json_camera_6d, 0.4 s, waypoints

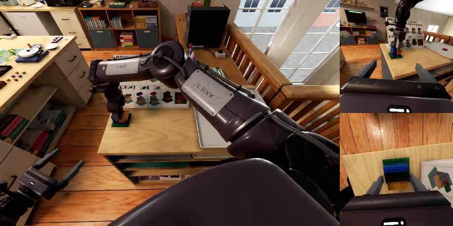R -273 -1 698, -10 62 78, 1 -78 63, 73. L -378 168 485, 36 -59 72, 93 29 -23, 110. Base. Head -31 51. Camera 614, 0 -63 -78
{"right": {"position": [-0.273, -0.001, 0.698], "rotation": [-0.995, -0.071, -0.076, 0.008, -0.779, 0.627], "gripper": 0.073}, "left": {"position": [-0.378, 0.168, 0.485], "rotation": [0.073, -0.751, -0.656, 0.930, 0.289, -0.227], "gripper": 0.110}, "base": [0.000, 0.000, 0.000], "head": [-0.534, 0.892]}

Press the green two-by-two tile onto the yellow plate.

{"right": {"position": [-0.238, -0.026, 0.674], "rotation": [-0.986, -0.161, -0.043, 0.099, -0.775, 0.624], "gripper": 0.046}, "left": {"position": [-0.378, 0.168, 0.485], "rotation": [0.074, -0.752, -0.656, 0.930, 0.289, -0.227], "gripper": 0.110}, "base": [0.000, 0.000, 0.000], "head": [-0.532, 0.892]}
